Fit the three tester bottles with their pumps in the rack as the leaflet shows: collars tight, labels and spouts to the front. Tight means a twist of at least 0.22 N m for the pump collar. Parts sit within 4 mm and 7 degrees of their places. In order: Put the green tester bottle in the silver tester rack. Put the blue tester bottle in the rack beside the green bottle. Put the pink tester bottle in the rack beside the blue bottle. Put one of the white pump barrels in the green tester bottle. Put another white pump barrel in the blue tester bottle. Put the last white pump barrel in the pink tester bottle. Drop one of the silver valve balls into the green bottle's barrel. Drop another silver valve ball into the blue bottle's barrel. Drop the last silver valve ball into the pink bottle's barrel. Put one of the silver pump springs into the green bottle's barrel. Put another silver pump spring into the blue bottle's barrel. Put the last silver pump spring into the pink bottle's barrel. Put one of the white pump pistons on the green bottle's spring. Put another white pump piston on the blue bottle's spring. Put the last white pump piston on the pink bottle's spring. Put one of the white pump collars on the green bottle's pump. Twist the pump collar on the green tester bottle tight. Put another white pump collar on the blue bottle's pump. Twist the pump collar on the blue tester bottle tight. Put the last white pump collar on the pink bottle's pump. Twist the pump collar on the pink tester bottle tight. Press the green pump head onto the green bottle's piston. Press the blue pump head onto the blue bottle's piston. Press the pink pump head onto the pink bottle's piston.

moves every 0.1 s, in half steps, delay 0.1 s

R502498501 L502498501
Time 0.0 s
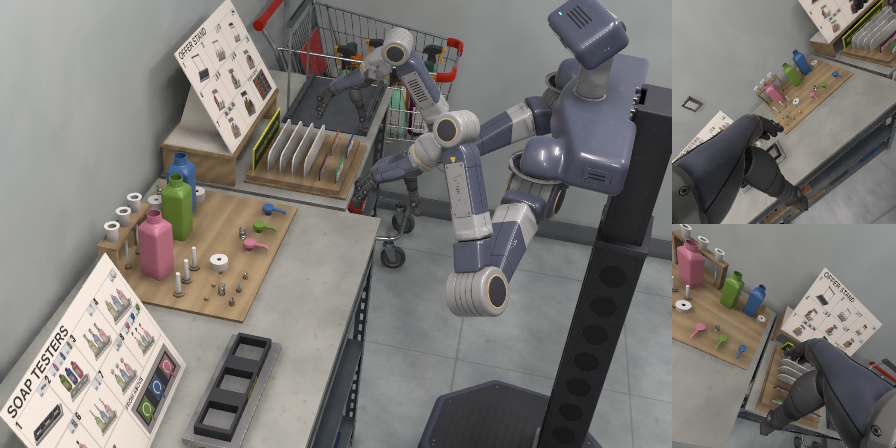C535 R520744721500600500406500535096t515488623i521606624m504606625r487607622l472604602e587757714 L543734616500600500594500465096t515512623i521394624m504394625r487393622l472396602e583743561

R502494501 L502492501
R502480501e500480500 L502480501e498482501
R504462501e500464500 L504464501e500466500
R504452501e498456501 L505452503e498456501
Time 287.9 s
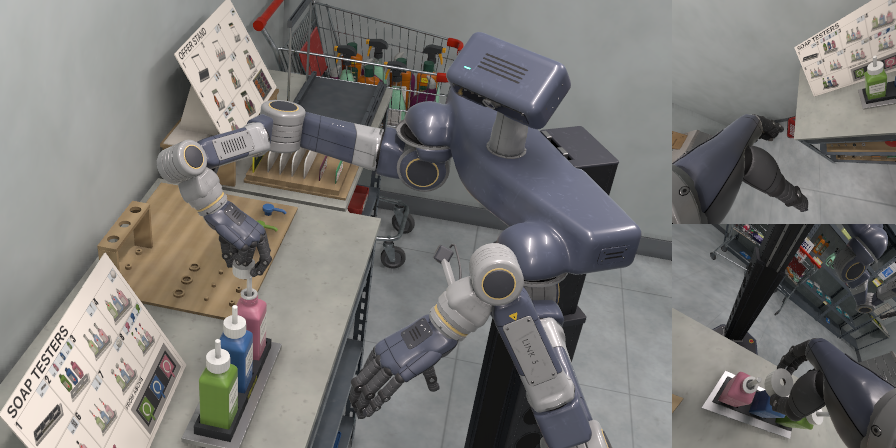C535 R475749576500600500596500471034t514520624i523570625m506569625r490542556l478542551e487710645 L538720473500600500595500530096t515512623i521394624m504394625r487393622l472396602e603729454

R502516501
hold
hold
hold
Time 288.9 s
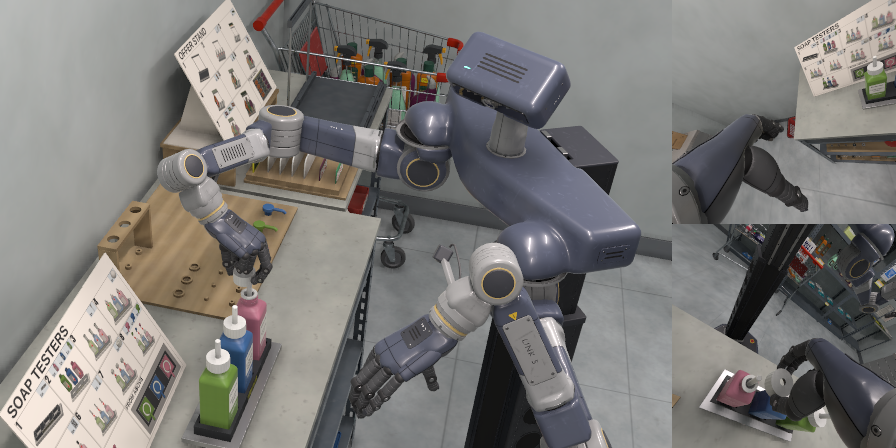C535 R475752576500600500596500472034t514520624i523570625m506569625r490542556l478542551e487712644 L538720473500600500595500530096t515512623i521394624m504394625r487393622l472396602e603729454

hold
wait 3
R508506519498498501500
R510514533
R510520533498500501500
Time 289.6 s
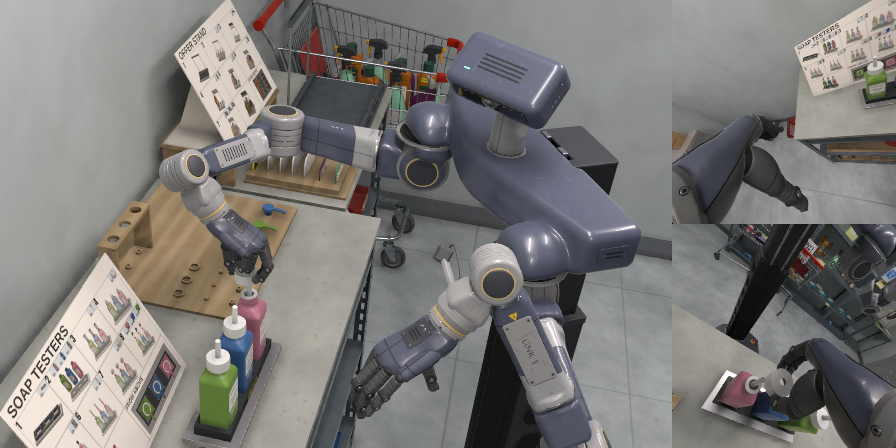C535 R475753578500600500596500472034t514520624i523570625m506569625r490542556l478542551e487712645 L538720473500600500595500530096t515512623i521394624m504394625r487393622l472396602e603729454

R508524527e507508523
R505524515
R504522505
R502518501
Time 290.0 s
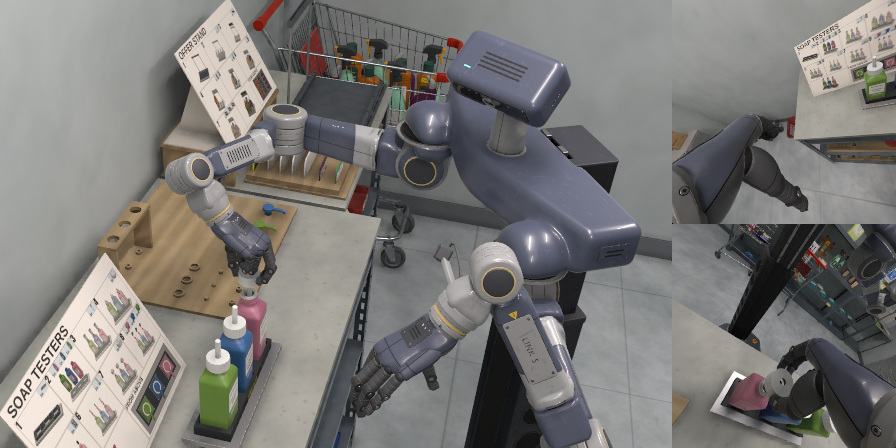C535 R476758583500600499596500472034t514520624i523570625m506569625r490542556l478542551e489715651 L538720473500600500595500530096t515512623i521394624m504394625r487393622l472396602e603729454

R501512502
R501506502
R502502501
R502500501498500501500
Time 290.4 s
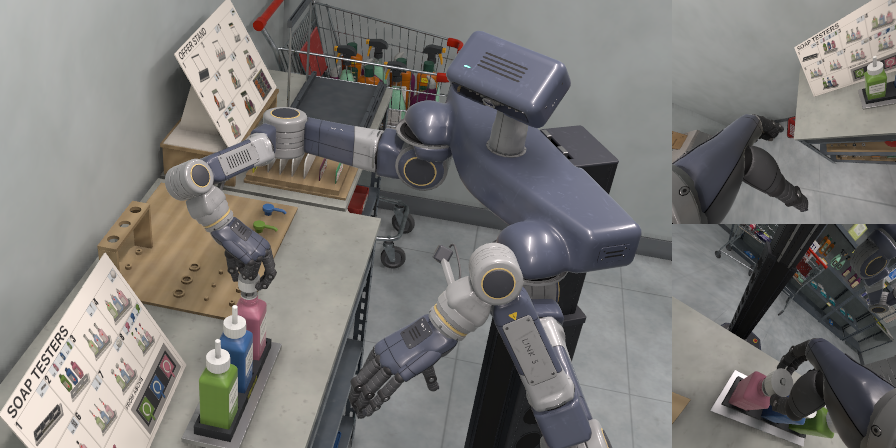C535 R476761583500600499596500472034t514520624i523570625m506569625r490542556l478542551e489717651 L538720473500600500595500530096t515512623i521394624m504394625r487393622l472396602e603729454

hold
R501500502t502517497
R502512501
R502524501
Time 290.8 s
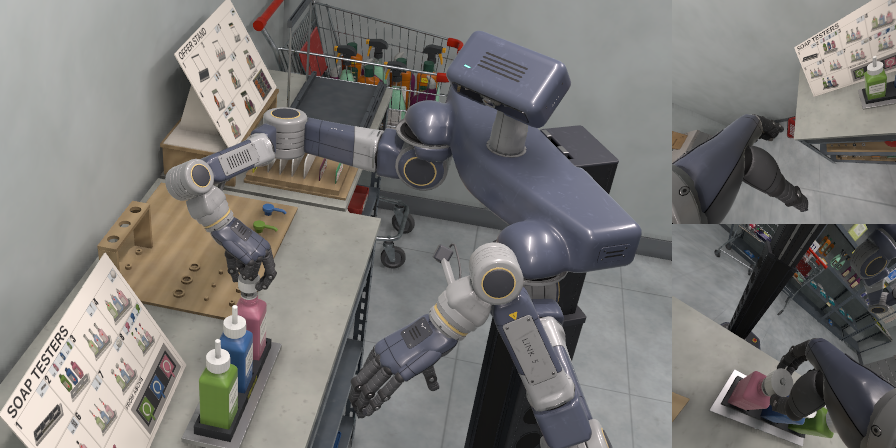C535 R476761583500600498596500472035t514520624i523570625m506569625r490542556l478542551e489717651 L538720473500600500595500530096t515512623i521394624m504394625r487393622l472396602e603729454

R503522503
R501516504
R502514501500500500500
R502510501
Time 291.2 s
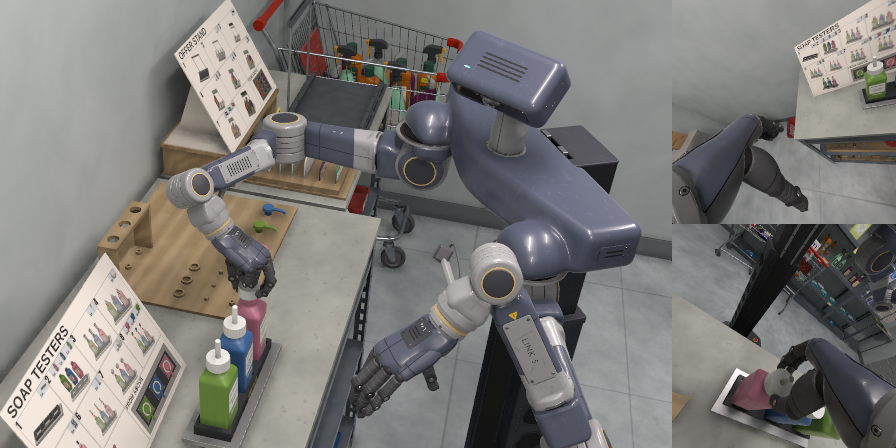C535 R476766583500600498596500472035t515520624i523570625m506569625r490542556l478542551e489720651 L538720473500600500595500530096t515512623i521394624m504394625r487393622l472396602e603729454

R502506501
hold
hold
R500504500502514499500e502494508
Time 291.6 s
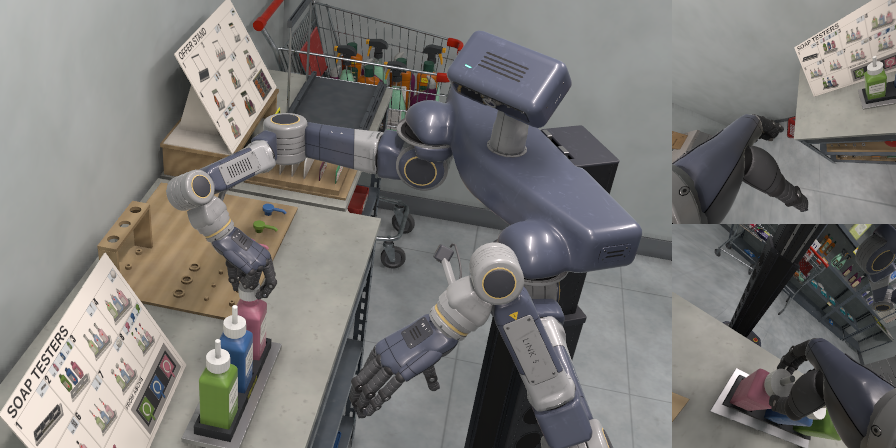C535 R477766583500600498596499472034t515520624i523569624m506568625r490542556l478542551e489721651 L538720473500600500595500530096t515512623i521394624m504394625r487393622l472396602e603729454

R502504499502528501500
R502500501502534501500
R503500503500536500500
R501500504498534501500
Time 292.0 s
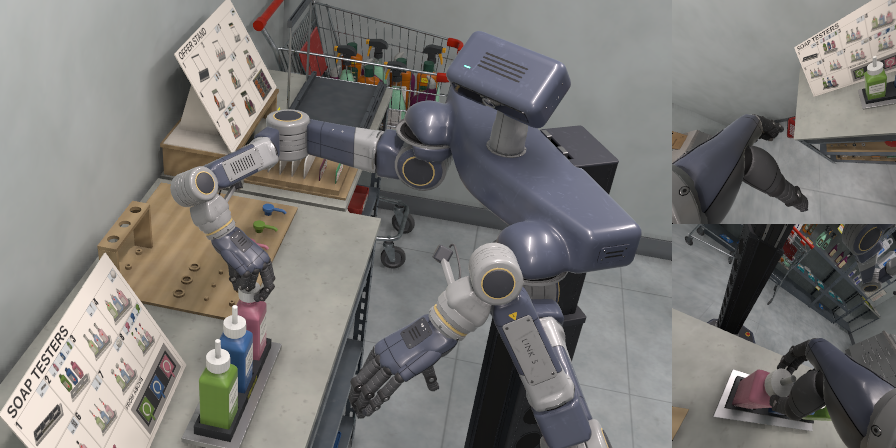C535 R477767582500600500588501453035t514520624i523570625m506569625r490542556l478542551e491720655 L538720473500600500595500530096t515512623i521394624m504394625r487393622l472396602e603729454

R501500502498530501500
R502500501499518498500
R502500501
hold
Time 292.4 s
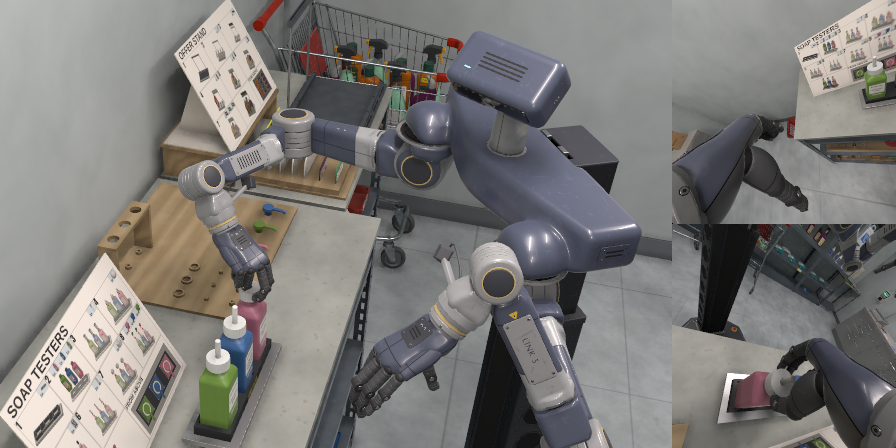C535 R477767583500600500579500438035t514520624i523570625m506569625r490542556l478542551e493722660 L538720473500600500595500530096t515512623i521394624m504394625r487393622l472396602e603729454

hold
R501500502500520500500e509498518
R501500502500544500500
R501502504500568500500e533500555
R502502501498590501500
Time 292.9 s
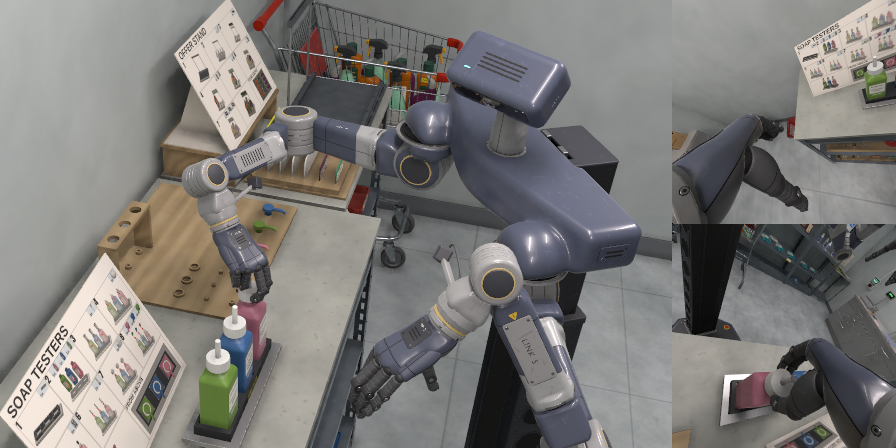C535 R476767582500600501568501426035t514520624i523570625m506569625r490542556l478542551e495722664 L538720473500600500595500530096t515512623i521394624m504394625r487393622l472396602e603729454

R501500502498600501500e553486572
R501500502498600501500
R501500502498588501500e535444542
R502500501498576501500e521428521
